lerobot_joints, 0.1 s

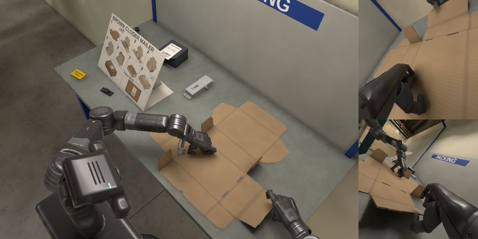R joints 37 43 -19 79 111 -68 -68, 536 -239 54, 22 52 -82, 31 76 57, 27, tips 16 18 106, 16 77 108, 6 44 75, -10 40 67, -21 39 59. L joints 61 39 -65 99 59 -60 12, 519 101 -1, 1 0 -100, -74 67 -1, 28, tips 15 -17 107, 16 -76 107, 6 -44 74, -10 -40 66, -21 -39 59. Torso joints 278. Base. Camera 20 -314 1107, 40 45 -80, 75 -66 0
{"right_j1.pos": 36.6, "right_j2.pos": 42.7, "right_j3.pos": -18.9, "right_j4.pos": 78.8, "right_j5.pos": 110.7, "right_j6.pos": -67.8, "right_j7.pos": -67.8, "right_grip.pos": 28, "right_thumb_x.pos": 16.5, "right_thumb_y.pos": 18.4, "right_thumb_z.pos": 105.9, "right_index_x.pos": 16.1, "right_index_y.pos": 76.6, "right_index_z.pos": 107.5, "right_middle_x.pos": 6.3, "right_middle_y.pos": 43.7, "right_middle_z.pos": 74.6, "right_ring_x.pos": -9.8, "right_ring_y.pos": 40.1, "right_ring_z.pos": 66.5, "right_little_x.pos": -21.3, "right_little_y.pos": 38.8, "right_little_z.pos": 59.1, "left_j1.pos": 61.2, "left_j2.pos": 39.0, "left_j3.pos": -65.1, "left_j4.pos": 98.8, "left_j5.pos": 59.0, "left_j6.pos": -60.0, "left_j7.pos": 12.1, "left_grip.pos": 29, "left_thumb_x.pos": 15.0, "left_thumb_y.pos": -16.9, "left_thumb_z.pos": 106.7, "left_index_x.pos": 16.1, "left_index_y.pos": -76.2, "left_index_z.pos": 107.4, "left_middle_x.pos": 6.3, "left_middle_y.pos": -43.9, "left_middle_z.pos": 74.3, "left_ring_x.pos": -10.0, "left_ring_y.pos": -40.0, "left_ring_z.pos": 65.9, "left_little_x.pos": -21.1, "left_little_y.pos": -39.2, "left_little_z.pos": 59.4, "t1.pos": 278.3, "forward.pos": 0.0, "left.pos": 0.0, "turn_left.pos": 0.0}

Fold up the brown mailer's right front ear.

{"right_j1.pos": 35.7, "right_j2.pos": 41.6, "right_j3.pos": -17.5, "right_j4.pos": 80.0, "right_j5.pos": 112.4, "right_j6.pos": -66.8, "right_j7.pos": -67.6, "right_grip.pos": 26, "right_thumb_x.pos": 18.1, "right_thumb_y.pos": 19.0, "right_thumb_z.pos": 104.5, "right_index_x.pos": 15.9, "right_index_y.pos": 76.6, "right_index_z.pos": 107.5, "right_middle_x.pos": 5.5, "right_middle_y.pos": 43.8, "right_middle_z.pos": 74.0, "right_ring_x.pos": -9.9, "right_ring_y.pos": 40.2, "right_ring_z.pos": 66.7, "right_little_x.pos": -20.7, "right_little_y.pos": 38.9, "right_little_z.pos": 59.9, "left_j1.pos": 60.2, "left_j2.pos": 38.9, "left_j3.pos": -65.7, "left_j4.pos": 98.3, "left_j5.pos": 58.5, "left_j6.pos": -59.1, "left_j7.pos": 12.0, "left_grip.pos": 33, "left_thumb_x.pos": 18.0, "left_thumb_y.pos": -14.9, "left_thumb_z.pos": 106.7, "left_index_x.pos": 15.2, "left_index_y.pos": -79.9, "left_index_z.pos": 109.3, "left_middle_x.pos": 6.4, "left_middle_y.pos": -43.9, "left_middle_z.pos": 74.4, "left_ring_x.pos": -10.1, "left_ring_y.pos": -40.0, "left_ring_z.pos": 65.3, "left_little_x.pos": -21.6, "left_little_y.pos": -39.2, "left_little_z.pos": 59.5, "t1.pos": 277.7, "forward.pos": 0.0, "left.pos": -0.1, "turn_left.pos": 0.0}
